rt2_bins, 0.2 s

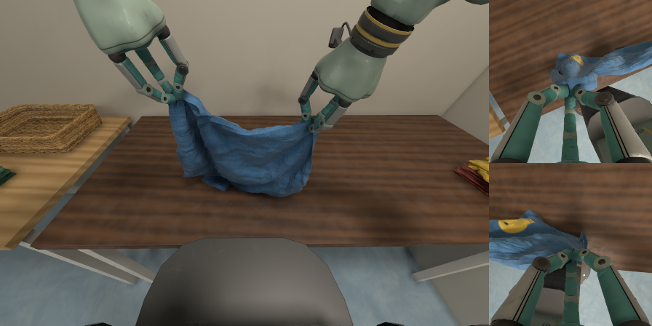R 412 -141 1104, 30 16 -94, -44 -85 -29, 1, tips 0 -6 148, 7 6 148, -8 7 149. L 409 133 1165, 30 -15 -94, 7 -98 18, 1, tips 0 8 147, 9 -5 146, -6 -5 148. Base. Head 0 45. Camera 106 0 1286, 71 0 -71, 0 -100 0

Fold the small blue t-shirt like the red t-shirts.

0 120 126 152 135 119 118 161 128 128 128 128 128 128 128 128 128 122 130 158 123 116 134 173 128 128 128 128 128 128 128 128 128 128 128 128 128 128
